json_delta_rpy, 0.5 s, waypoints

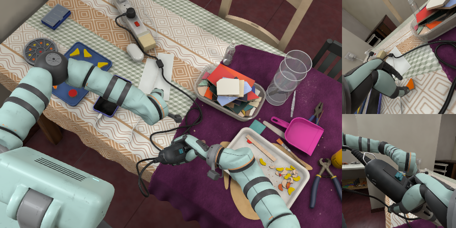R 449 -25 152, -61 48 -63, 45 87 22, 14, tips 9 14 106, 16 45 102, 4 36 93. L 583 133 41, 0 0 -100, -81 -59 0, 11, tips 13 -22 105, 13 -55 105, 5 -37 62. Base. Camera 126 -202 1155, 38 23 -90, 63 -77 7

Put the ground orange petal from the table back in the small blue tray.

{"right": {"position": {"x": 0.1, "y": -0.2, "z": 1.1}, "rotation": {"roll": -0.2, "pitch": -0.1, "yaw": 0.0}, "grip": 0.00, "thumb": {"thumb_x": 2.1, "thumb_y": 16.5, "thumb_z": -0.9}, "index": {"index_x": 0.6, "index_y": -15.3, "index_z": -7.2}, "middle": {"middle_x": 0.9, "middle_y": -6.5, "middle_z": -6.4}}, "left": {"position": {"x": 0.3, "y": 0.7, "z": -27.9}, "rotation": {"roll": 0.5, "pitch": 0.1, "yaw": 0.0}, "grip": 0.15, "thumb": {"thumb_x": -0.1, "thumb_y": -0.6, "thumb_z": -0.2}, "index": {"index_x": -0.4, "index_y": -1.3, "index_z": 0.3}, "middle": {"middle_x": 0.2, "middle_y": 0.6, "middle_z": -0.6}}, "base": {"forward": 0.0, "left": -0.1, "turn_left": 0.0}}
